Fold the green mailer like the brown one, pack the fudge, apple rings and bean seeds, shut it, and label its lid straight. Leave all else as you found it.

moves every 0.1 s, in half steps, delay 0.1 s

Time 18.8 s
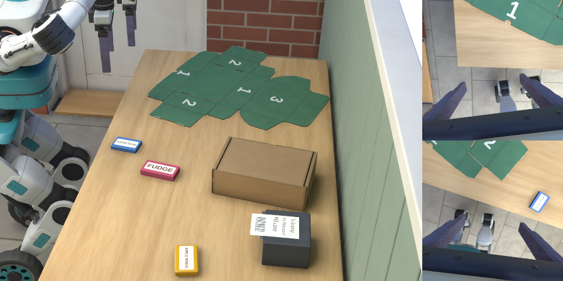C535 R424732682500600500506500400128e404677610 L433753768500600500505500400128e395696832

hold
B503500495
B512500483
B524499467
L504502498 B535498452
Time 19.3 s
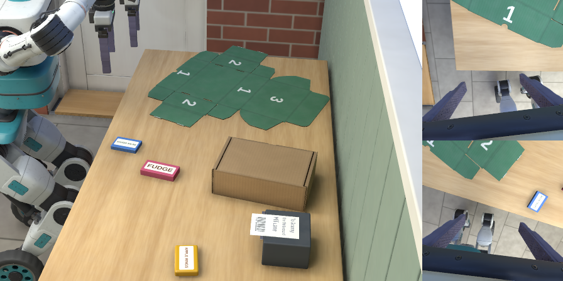C535 R426732679500600500502500400128e403677609 L438753765501600500502500400128e399696831

R502502496 B543498441
L502500498 B547498435
B548497433
L500500498 B546497436
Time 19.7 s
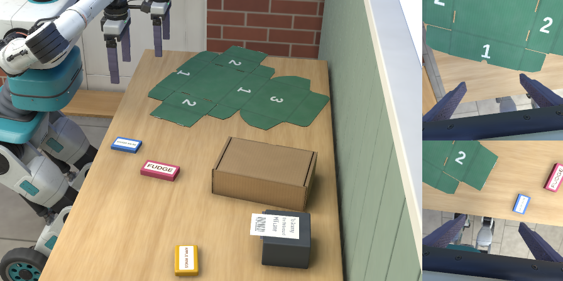C535 R436732665500600500487500401128e402677598 L461753748500600500486500401128e436696818

B540498444
B532499455
R498498502 B521499469
L499498502 B510499486
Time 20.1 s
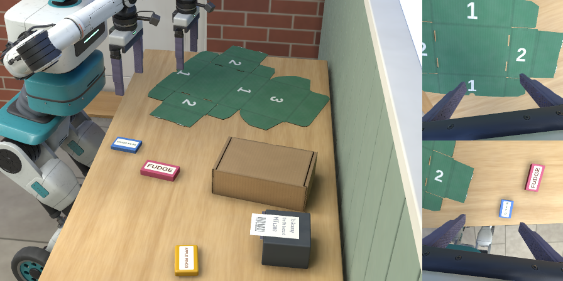C535 R444732646500600500468500405128e399677588 L485753723500600500468500405128e471696798

R499498502 L497498505
hold
hold
hold
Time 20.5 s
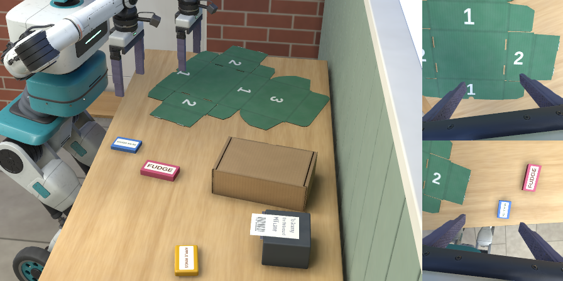C535 R444732645500600500467500406128e398677587 L485753722500600500467500406128e475696795

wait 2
E497499
E488494
E479490
E480490
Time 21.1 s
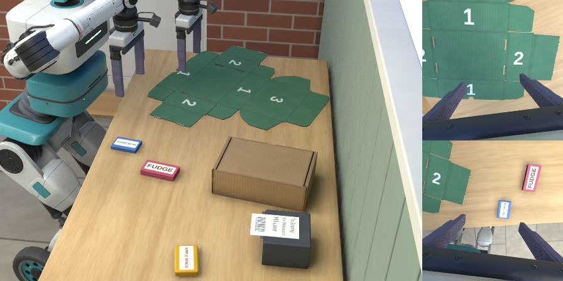C535 R444732645500600500467500406128e398677587 L486753722500600500467500406128e475696796

hold
hold
hold
hold
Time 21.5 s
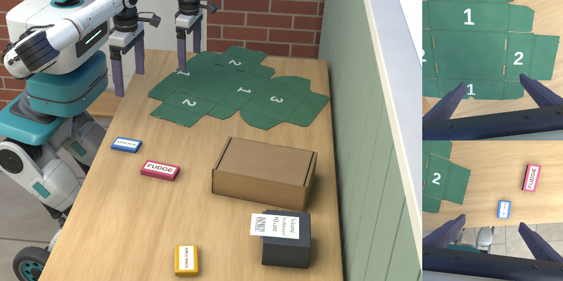C535 R444732645500600500467500406128e399677587 L486753722500600500467500406128e475696796

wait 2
R534516517502502499490 L537504519498496501490
R569532537502506499480 L575510537498492501480
R585538546502506499500 L591514546496490501500
R582536545504506499470 L588512544496490501470
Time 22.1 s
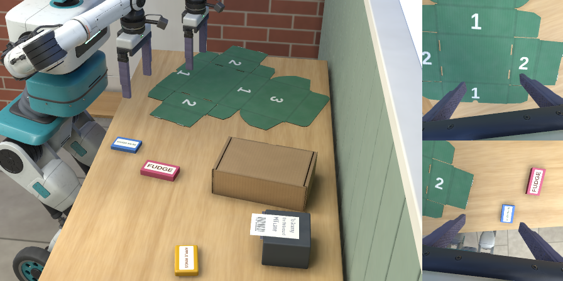C535 R449734648500600501466501406128e405677590 L491753724500600499469499405128e474698798

R580536543503508497500e559506545 L586508543497488499500
R581536543503508497490e556508550 L588510543497488499460
R581536543503506497500e556516550 L588510543497490499500
R583538542503506497489e555520552 L588512543497490499460
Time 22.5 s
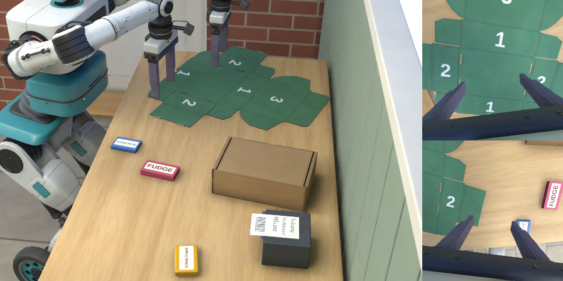C535 R470743659501600503461503408088e419679601 L513756735499600496478496403128e474702800

R583538542503506497500 L586512543497490499460
R581536543503506497490 L587510545497490499470
R582536545503508497500 L588510543497490499500
R581536543503508497490 L587510541497490499490
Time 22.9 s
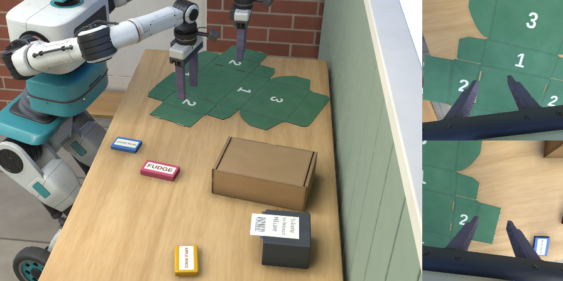C535 R485751667502600505457505410068e431685614 L530758744499600494485494401070e476703797

R578536540503506497500 L584512538497490499500
R573536537503506497497 L579512535499490498496
R558550530 L564532530499492498500
R541570519501502497500 L546558522499494498500
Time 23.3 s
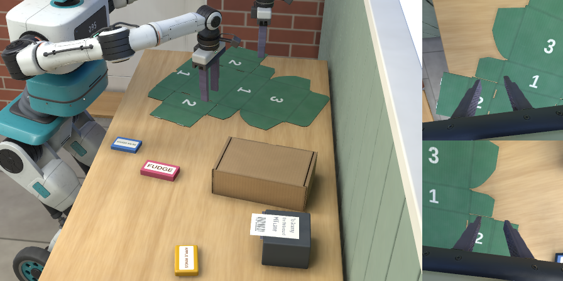C535 R504760677503600507452507413054e441693630 L550761754498600492493492401054e481704785

R525558510501502497500 L528552511
R510524503 L511522500
hold
hold
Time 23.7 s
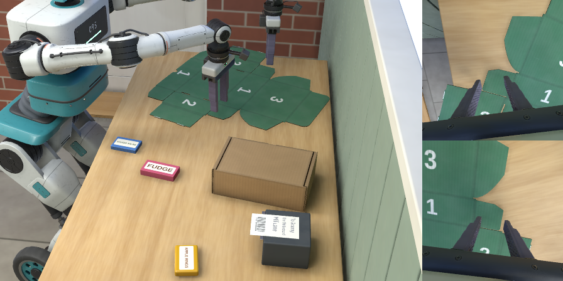C535 R510770680503600508451508413054e444700635 L557770757499600491496491400054e483708777

R500522500501500497500 L503522501
R501542502 L503542503
R503540501 L503542501
R501526504 L500526500
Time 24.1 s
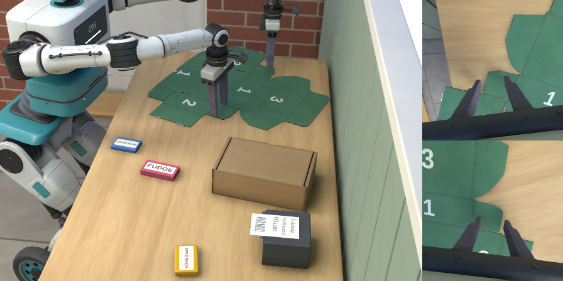C535 R510775680505600508451509413054e444702634 L557775757499600491496491400054e484711778

R503512508 L497512492
R506506511 L493504488
R506502504 L493502486
R505500496499498498500 L493500486500502500500
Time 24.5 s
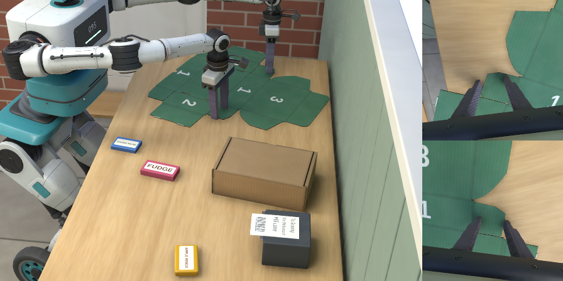C535 R511778681504600508451509413055e444704636 L556778756500600492496492400055e483712779

R505500485501496497500 L489500476498504501500
R506500475502496499500 L487500469498506501500
R506500464502494499500 L483500459498508501500
R506500457502494499500 L480500452498508501500
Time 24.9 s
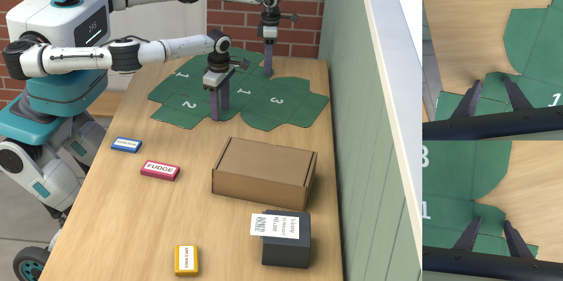C535 R511778677504600507453508412055e444704634 L555778753500600493493493401055e483712781

R505500449502492499500 L476500447496510501500
R504500445502490499500 L475500443496512501500
R505500443502490499500 L474500439496512501500
R506500440502492499500 L471500438496512501500e505490490
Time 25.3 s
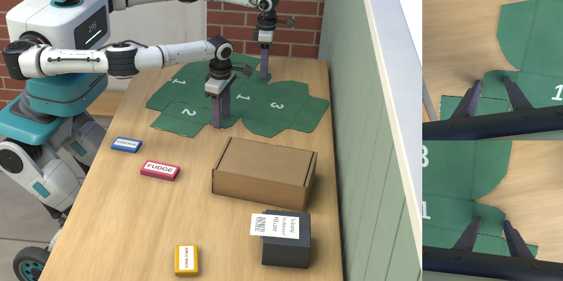C535 R512778666504600507458508410054e443705627 L550778744500600493486493401055e483712782

R506500440502492499500e489496470 L471500438499512503500e500492487
R505500443502492499500 L471500438499512503500
R507500449501492497500 L475500443498512501500
R505500456502492499500 L475500449496510501500
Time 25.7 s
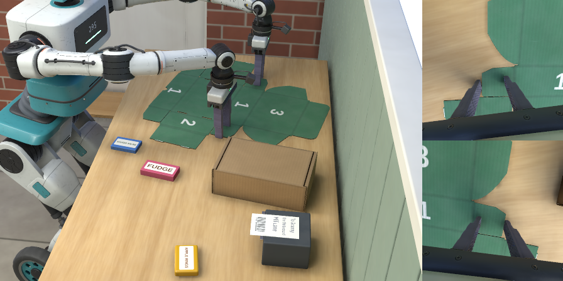C535 R513778653503600508463508407054e441704621 L545778733499600493477493403055e483711779

R503500463502492499500 L480500456496508501500
R502500470 L484500463496508501500
R503500480502496499500 L487500471
R502500489 L490500478498504501500
